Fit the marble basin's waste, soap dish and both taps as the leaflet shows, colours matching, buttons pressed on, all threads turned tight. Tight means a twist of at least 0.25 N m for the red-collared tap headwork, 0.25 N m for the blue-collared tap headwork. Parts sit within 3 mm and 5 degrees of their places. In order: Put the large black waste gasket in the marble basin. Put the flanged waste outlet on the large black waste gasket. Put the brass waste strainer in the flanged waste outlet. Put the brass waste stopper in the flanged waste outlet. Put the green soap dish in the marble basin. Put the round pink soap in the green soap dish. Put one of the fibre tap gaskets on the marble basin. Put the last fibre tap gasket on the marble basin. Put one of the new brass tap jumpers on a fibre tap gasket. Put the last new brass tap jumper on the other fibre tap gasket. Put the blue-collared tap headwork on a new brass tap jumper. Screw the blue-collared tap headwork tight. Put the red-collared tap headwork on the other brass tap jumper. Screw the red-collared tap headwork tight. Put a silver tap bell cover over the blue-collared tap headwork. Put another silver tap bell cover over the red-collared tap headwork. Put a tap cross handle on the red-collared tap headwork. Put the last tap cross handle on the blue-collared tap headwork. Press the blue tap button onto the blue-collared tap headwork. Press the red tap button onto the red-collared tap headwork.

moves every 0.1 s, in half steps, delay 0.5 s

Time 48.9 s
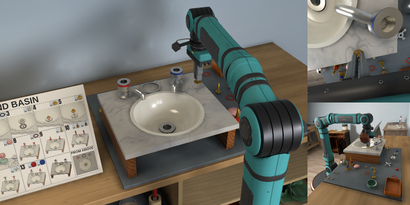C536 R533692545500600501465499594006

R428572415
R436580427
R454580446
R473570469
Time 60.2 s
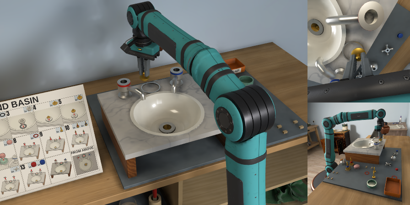C536 R489688550499600500416500554013

R532570416500544500500
R524584436498544499500
R515586462498532499500
R507574481500522500500
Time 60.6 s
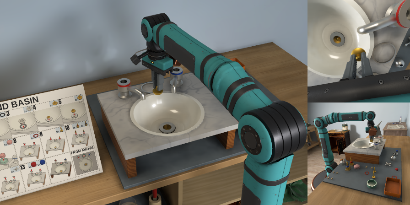C536 R501693528500600500436500577013

R503546493
R501520498
R501502498
hold
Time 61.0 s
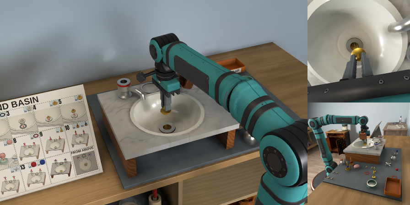C536 R506705514500600500458500591013

hold
hold
hold
R499498497
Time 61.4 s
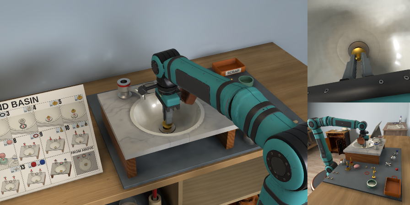C536 R507713513500600500464500593013

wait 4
R503500499501500498500
R503504499500500496500
R501506498
R501506498
R501504498
hold
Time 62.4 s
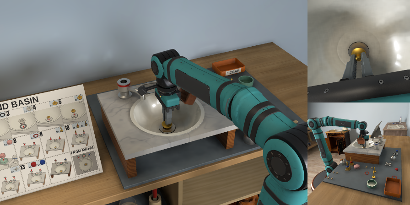C536 R507713513500600500464500593013

R501502498
R501502498
R501504498
hold
